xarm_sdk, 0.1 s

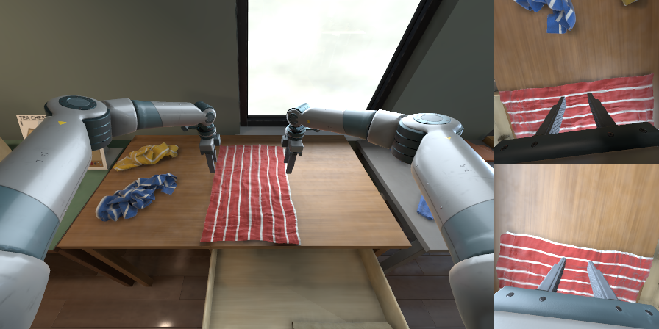R 723 -183 934, 0 0 -100, -100 -1 0, 54. L 729 154 934, 0 0 -100, 100 0 0, 54. Base. Head 0 45. Camera 140 0 1534, 70 0 -71, 0 -100 0
right.set_servo_cartesian([722.7, -183.3, 934.4, 180.0, 0.0, -89.7])
right.set_gripper_position(357)
left.set_servo_cartesian([728.9, 154.4, 934.1, -179.8, 0.2, 90.1])
left.set_gripper_position(359)
base.move(0.0, 0.0, 0.0)
head.move(0.1, 45.1)

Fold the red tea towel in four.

right.set_servo_cartesian([721.7, -183.3, 912.4, 180.0, 0.0, -89.7])
left.set_servo_cartesian([728.6, 155.3, 912.6, -179.9, 0.2, 90.1])
base.move(-0.2, 0.0, 0.0)
head.move(0.1, 44.9)
